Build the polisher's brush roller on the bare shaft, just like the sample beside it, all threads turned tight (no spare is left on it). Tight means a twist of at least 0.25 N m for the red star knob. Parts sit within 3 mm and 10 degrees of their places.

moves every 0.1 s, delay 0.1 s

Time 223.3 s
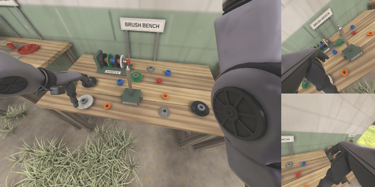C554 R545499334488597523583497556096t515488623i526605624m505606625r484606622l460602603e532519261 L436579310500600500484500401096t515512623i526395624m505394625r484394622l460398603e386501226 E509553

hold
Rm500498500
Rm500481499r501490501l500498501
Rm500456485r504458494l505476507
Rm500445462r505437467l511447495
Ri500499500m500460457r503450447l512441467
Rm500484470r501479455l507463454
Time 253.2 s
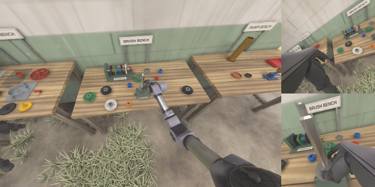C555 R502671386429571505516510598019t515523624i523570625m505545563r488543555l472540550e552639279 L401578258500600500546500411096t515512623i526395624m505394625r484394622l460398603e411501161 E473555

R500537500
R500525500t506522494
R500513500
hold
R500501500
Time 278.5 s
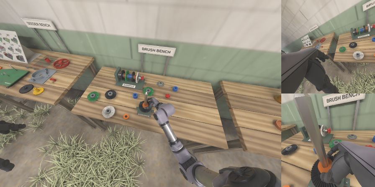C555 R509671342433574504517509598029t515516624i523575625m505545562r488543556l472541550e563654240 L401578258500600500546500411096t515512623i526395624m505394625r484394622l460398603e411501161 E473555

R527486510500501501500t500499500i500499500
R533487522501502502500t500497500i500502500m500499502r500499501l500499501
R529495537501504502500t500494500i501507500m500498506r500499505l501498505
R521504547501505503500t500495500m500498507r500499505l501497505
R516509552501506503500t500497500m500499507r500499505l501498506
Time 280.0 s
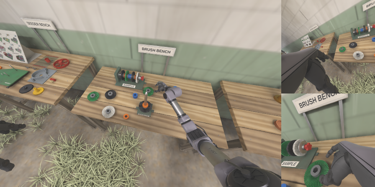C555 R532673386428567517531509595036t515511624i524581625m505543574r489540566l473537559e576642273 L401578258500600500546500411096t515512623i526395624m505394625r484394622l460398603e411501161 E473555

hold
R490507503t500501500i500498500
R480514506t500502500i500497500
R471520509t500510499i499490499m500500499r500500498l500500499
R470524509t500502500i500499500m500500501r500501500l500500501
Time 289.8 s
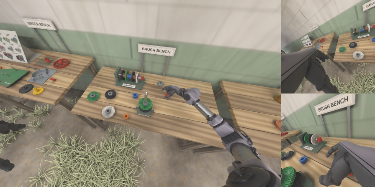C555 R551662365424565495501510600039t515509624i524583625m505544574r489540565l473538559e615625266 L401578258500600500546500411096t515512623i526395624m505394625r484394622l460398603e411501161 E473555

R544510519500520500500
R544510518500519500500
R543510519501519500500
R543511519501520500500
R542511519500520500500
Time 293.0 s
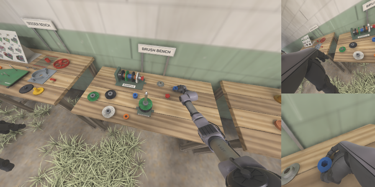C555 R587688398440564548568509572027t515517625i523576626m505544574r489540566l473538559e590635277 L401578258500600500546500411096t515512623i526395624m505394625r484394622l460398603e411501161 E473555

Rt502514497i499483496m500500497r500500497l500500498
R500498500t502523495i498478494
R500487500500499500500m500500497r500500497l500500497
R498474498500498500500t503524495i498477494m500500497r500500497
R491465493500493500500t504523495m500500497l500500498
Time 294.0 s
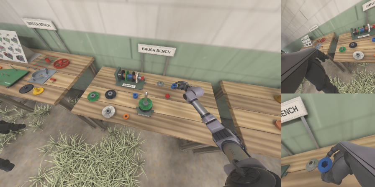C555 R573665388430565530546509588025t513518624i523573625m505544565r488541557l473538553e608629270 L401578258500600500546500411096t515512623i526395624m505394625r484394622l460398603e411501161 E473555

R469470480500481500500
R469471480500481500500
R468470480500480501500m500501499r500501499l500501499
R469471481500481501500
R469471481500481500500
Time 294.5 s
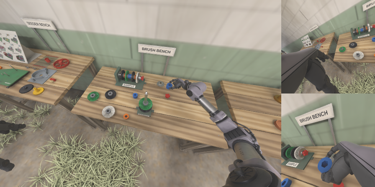C555 R557650376424564505515509599026t513518624i523573625m505545563r488542556l472540551e616620271 L401578258500600500546500411096t515512623i526395624m505394625r484394622l460398603e411501161 E473555

R468470480500481500500
R469470481499481500500
R468470481500481500500
R468470481500481501500t506523495
R467470481500481501500
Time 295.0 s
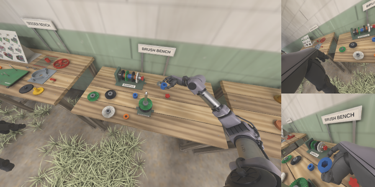C555 R540635365426565480481509598026t514518624i523573625m505545563r488543556l472540551e615617277 L401578258500600500546500411096t515512623i526395624m505394625r484394622l460398603e411501161 E473555

R468470481500481500500
R467470481500482500500
R466471480499482500500
R465473479499483500500
R462480476500486501500
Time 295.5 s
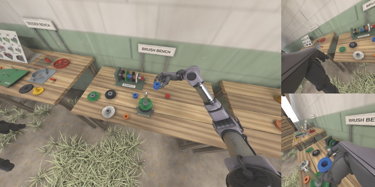C555 R523619353437565457451510586026t515518624i523573625m505545563r488543556l472540551e601621286 L401578258500600500546500411096t515512623i526395624m505394625r484394622l460398603e411501161 E473555

R461488474500490501500
R467496477
R476500484
R488502492
hold
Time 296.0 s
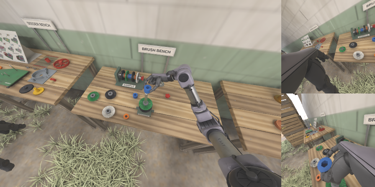C555 R508617343441564452443509582026t515518624i523573625m505545563r488543556l472540551e587629287 L401578258500600500546500411096t515512623i526395624m505394625r484394622l460398603e411501161 E473555

R500500500
hold
hold
R500506500500501500500
R499511500500502500500
R499515499500502500500
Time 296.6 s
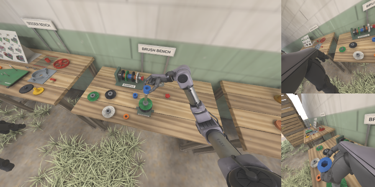C555 R508618343440564452444509582026t515518624i523573625m505545563r488543556l472540551e587630285 L401578258500600500546500411096t515512623i526395624m505394625r484394622l460398603e411501161 E473555

R500515500
R500517500
R500520500
R500532500
R500544500
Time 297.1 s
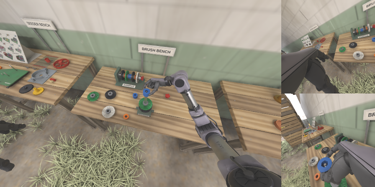C555 R508628343439564453445509583026t515518624i523573625m505545563r488543556l472540551e587634280 L401578258500600500546500411096t515512623i526395624m505394625r484394622l460398603e411501161 E473555

R500554500
R500554500
R500543500t503524495
R500530500
R500517500
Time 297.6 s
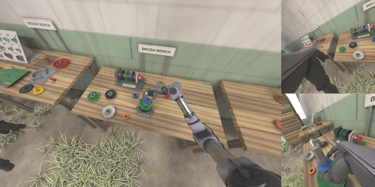C555 R508653343439564453445509583026t515518624i523573625m505545563r488543556l472540551e583641272 L401578258500600500546500411096t515512623i526395624m505394625r484394622l460398603e411501161 E473555

R500506500
hold
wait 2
Rt501512498i499488497
R502500501t500499500i500499500
R506496504i500501500
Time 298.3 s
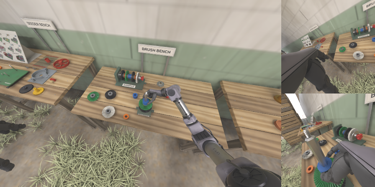C555 R508655343439564453445509583026t515518624i523574625m505545563r488543556l472540551e583641272 L401578258500600500546500411096t515512623i526395624m505394625r484394622l460398603e411501161 E473555

R512490507
R523482506t500500499i500501500
R530477498t500499500
R531481479t500495500i501505500m500499503r500499502l500499502
R526487462t500495500i501506500m500499507r500499505l500499504
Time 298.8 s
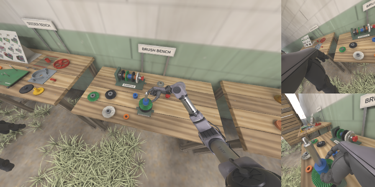C555 R518648344439565453445509583029t515516624i523576626m505545563r488543556l472540551e600633273 L401578258500600500546500411096t515512623i526395624m505394625r484394622l460398603e411501161 E473555

R518489451t500496500m500498507r500499506l501498505
R506489452499500501500m500500506r500499506l500499505
R483490463m500500505r500499505l500499504
R464492475
R460494488r500499502
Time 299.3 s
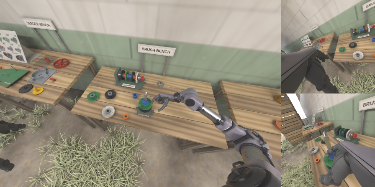C555 R520642322439564453446509583036t515511624i524581626m505543573r489540564l473538558e613628263 L401579258500600500546500411096t515512623i526395624m505394625r484394622l460398603e411501161 E473555

R470497496l500500501
R486499500r500500501
hold
R500500500
hold
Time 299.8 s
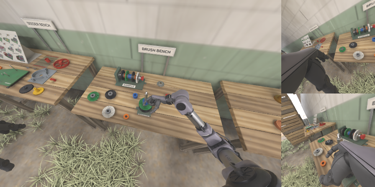C555 R509641320439564453445509583036t515511624i524581626m505543574r489540566l473537560e600639261 L401578258500600500546500411096t515512623i526395624m505394625r484394622l460398603e411501161 E473555

B500501500
B502506500
B505516500
B508527500
B511538500
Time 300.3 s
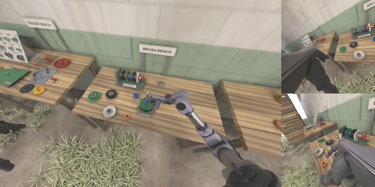C555 R509641320439564453445509583036t515511624i524581626m505543574r489540566l473537560e600638262 L401578258500600500546500411096t515512623i526395624m505394625r484394622l460398603e411501161 E473555

B515547500
B517554500
B518560500
B519563501
B520564501
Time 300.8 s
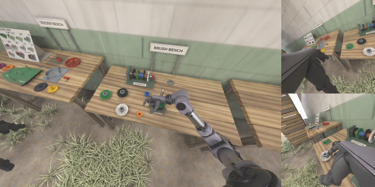C555 R509641320439564453445509583036t515511624i524581626m505543574r489540566l473537560e600638262 L401578258500600500546500411096t515512623i526395624m505394625r484394622l460398603e411501161 E473555

B520564500
B518561500
B516555500
B514546500
B512539500
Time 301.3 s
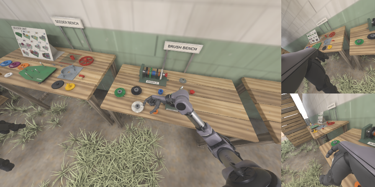C555 R509641320439564453445509583036t515511624i524581626m505543574r489540566l473537560e600639262 L401578258500600500546500411096t515512623i526395624m505394625r484394622l460398603e411501161 E473555

B509528501
B506517500
hold
hold
hold
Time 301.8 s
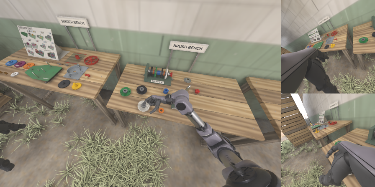C555 R509641320439564453445509583036t515511624i524581626m505543574r489540566l473537560e600639262 L401578258500600500546500411096t515512623i526395624m505394625r484394622l460398603e411501161 E473555

hold
hold
R499500500
hold
hold
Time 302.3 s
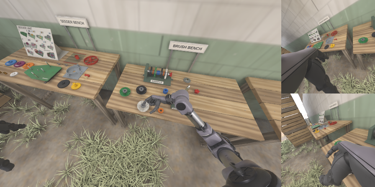C555 R509641320439564453445509583036t515511624i524581626m505543574r489540566l473537560e600639262 L401578258500600500546500411096t515512623i526395624m505394625r484394622l460398603e411501161 E473555

R501505512500504500500
R503511525500508500500
R504516536500512499500
R505519542500514499500
R505520545501515499500
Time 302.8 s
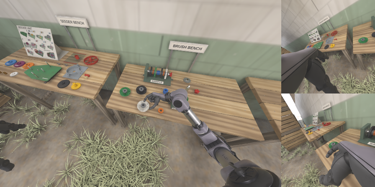C555 R510647334433564462459510590036t515511624i524581626m505543574r489540566l473537560e594641263 L401578258500600500546500411096t515512623i526395624m505394625r484394622l460398603e411501161 E473555

R505521548501517499500
R504521548501517499500
R504522547500516499500
R505522547500517499500
R505521547501517499500
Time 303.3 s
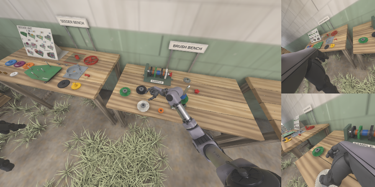C555 R513658360426565483486510599036t515511624i524581626m505543574r489540566l473537560e581644268 L401578258500600500546500411096t515512623i526395624m505394625r484394622l460398603e411501161 E473555

R504521547501517498500
R504521548501517498500
R504521547501516499500
R504519543501515499500
R503516536501513499500
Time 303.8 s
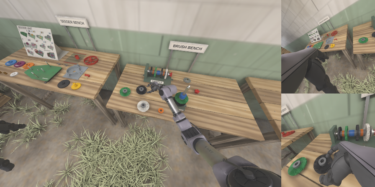C555 R515669385425566504514510599036t515511624i524581626m505543574r489540566l473537560e566641278 L401578258500600500546500411096t515512623i526395624m505394625r484394622l460398603e411501161 E473555

R501511526500510499500
R501507515500506499500
hold
hold
hold
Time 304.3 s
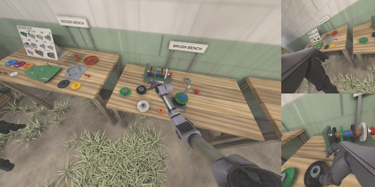C555 R516672392426567511523509597036t515511624i524581626m505543574r489540566l473537560e560638282 L401578258500600500546500411096t515512623i526395624m505394625r484394622l460398603e411501161 E473555

hold
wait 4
R501500500
hold
hold
hold
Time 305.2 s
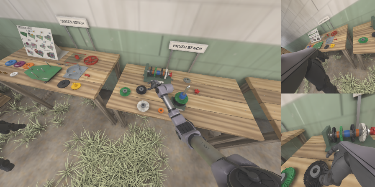C555 R516672392427567511523509597036t515511624i524581626m505543574r489540566l473537560e561638282 L401578258500600500546500411096t515512623i526395624m505394625r484394622l460398603e411501161 E473555

R490507502t500501500i500498500
R479515504t500502500
R470520506t500510499i499490499m500500499r500500498l500500499
R469523506t500502500i500499500m500500501r500500499l500501500
R476523504m500500501r500500501l500500501
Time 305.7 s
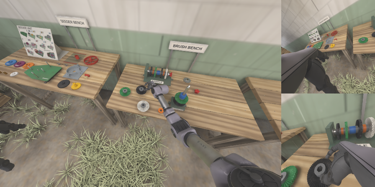C555 R505680394426567511523509597027t515517624i523575625m505543574r489540565l473538559e550635285 L401578258500600500546500411096t515512623i526395624m505394625r484394622l460398603e411501161 E473555

R485519502r500500501l500500501
R493511501
hold
R500501500
hold
hold
